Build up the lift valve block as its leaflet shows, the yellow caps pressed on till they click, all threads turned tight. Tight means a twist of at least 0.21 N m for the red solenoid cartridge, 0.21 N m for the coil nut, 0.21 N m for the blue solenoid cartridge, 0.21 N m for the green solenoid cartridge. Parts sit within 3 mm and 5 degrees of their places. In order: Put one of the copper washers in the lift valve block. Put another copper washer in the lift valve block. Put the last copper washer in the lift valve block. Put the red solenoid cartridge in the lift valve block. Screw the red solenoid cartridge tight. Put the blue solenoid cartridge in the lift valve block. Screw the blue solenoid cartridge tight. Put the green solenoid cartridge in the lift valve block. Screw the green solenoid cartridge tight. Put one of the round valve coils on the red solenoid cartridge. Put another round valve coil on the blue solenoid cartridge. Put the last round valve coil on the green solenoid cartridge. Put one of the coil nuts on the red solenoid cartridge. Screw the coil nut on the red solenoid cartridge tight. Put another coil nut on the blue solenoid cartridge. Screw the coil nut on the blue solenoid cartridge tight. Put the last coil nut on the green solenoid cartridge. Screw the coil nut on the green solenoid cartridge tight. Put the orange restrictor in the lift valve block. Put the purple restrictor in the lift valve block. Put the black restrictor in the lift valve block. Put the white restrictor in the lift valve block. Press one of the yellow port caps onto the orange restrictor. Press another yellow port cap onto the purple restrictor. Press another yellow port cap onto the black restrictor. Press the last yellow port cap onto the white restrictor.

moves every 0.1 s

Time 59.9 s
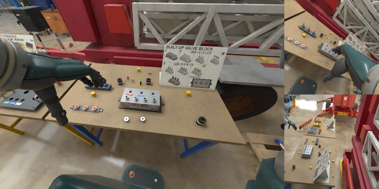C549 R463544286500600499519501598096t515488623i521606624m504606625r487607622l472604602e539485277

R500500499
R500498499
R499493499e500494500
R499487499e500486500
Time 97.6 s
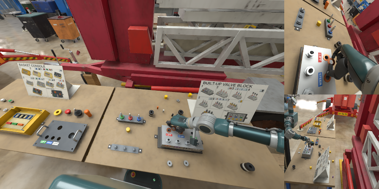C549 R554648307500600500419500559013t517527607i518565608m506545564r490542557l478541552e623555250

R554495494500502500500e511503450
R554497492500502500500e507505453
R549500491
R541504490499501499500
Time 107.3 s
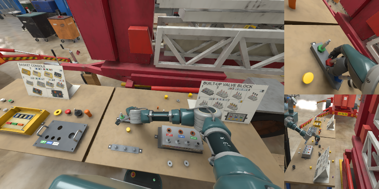C549 R480661332500600500460500592028t515524624i524567625m507566625r490540566l479539560e569590295

Rt500504500i500495500m500499500
Ri499498499m500498499
Rt501512497i499496498m500495497r500500497l500500498
Rt502519494i499492497m499491496l501500497
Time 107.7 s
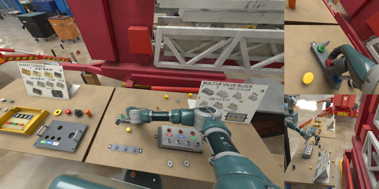C549 R480661332500600500460500592025t515525624i524565625m507565625r490540565l478539559e569590295

Rt502520494i499491497r500500497
R499499500i499490498m499490497r500500497l501501497
R499492500r500500497
R499483499r500500497l500500498
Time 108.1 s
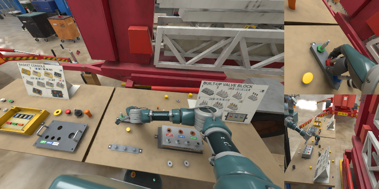C549 R480659332500600500460500592023t515526624i524564626m506564625r490540561l479540555e569589295

R498473499i498490497r500500497l500500498e503485507
R501467496500498499500t501517496i498491497m500492497l500500498e507480507
R511468482500490499500t501519495m500491496r500501497l500501498e523477500
R524474466500480500500l500501498e541473491
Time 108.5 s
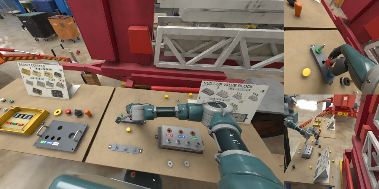C549 R484647327500600500451500587023t515526624i524564625m506564625r490541558l478541553e575582296

R534481459500471500500
R538486459499466499500i499491497r500501499l500501499
R540489464499464499500
R539491470499465500500e536447481
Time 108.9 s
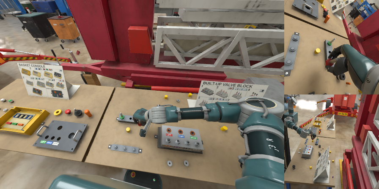C549 R500641312501600501415500553023t514526624i524564625m506564625r490542556l478542551e595567289

R532493479499471500500r499502499
R524495487499478500500
R521497491499481500500
R521497493500483499500e498459499
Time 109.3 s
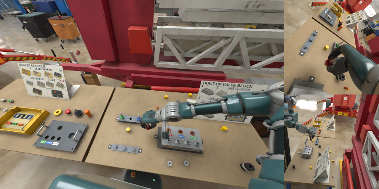C549 R511639306500600500403500523023t514526624i524564625m506564625r490543556l478542551e601547285

R521496495500484499500e504477493
R521497495500485499500
R520497496500485500500
R520497495500484500500e523528476
